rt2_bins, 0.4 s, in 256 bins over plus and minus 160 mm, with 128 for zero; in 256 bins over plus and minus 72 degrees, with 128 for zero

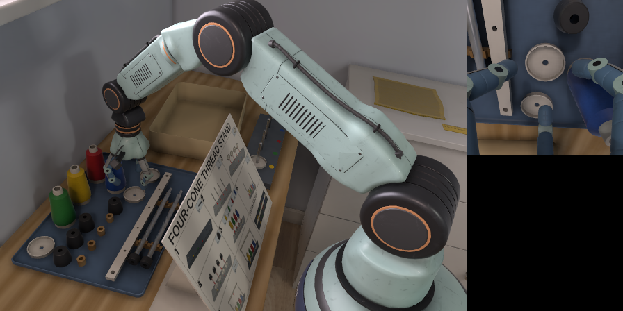R 558 -212 71, -1 1 -100, 91 -41 -1, 64, tips 0 -40 147, 35 19 147, -34 20 147. Base. Camera 185 462 751, 13 -78 -61, -96 -24 10

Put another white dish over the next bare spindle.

0 127 127 119 128 128 124 140 128 128 128 128 128 128 128 128 128 128 128 128
